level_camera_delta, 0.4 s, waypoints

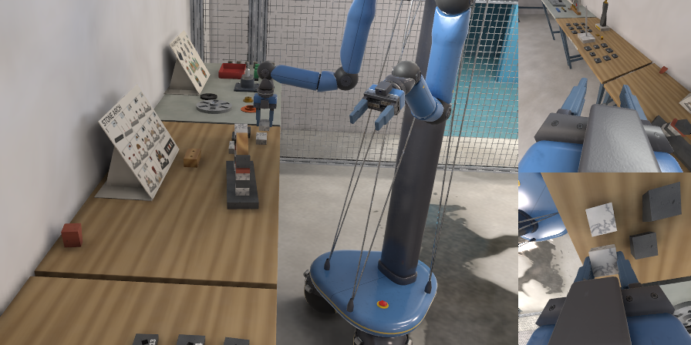R 45 731 2020, 0 100 -1, -100 0 9, 43. L 289 430 1232, -60 37 -71, -77 0 64, 62. Base. Camera 796, 1 43 90, 100 -3 0

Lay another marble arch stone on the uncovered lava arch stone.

R488421414495553496492 L500500500 B500500500
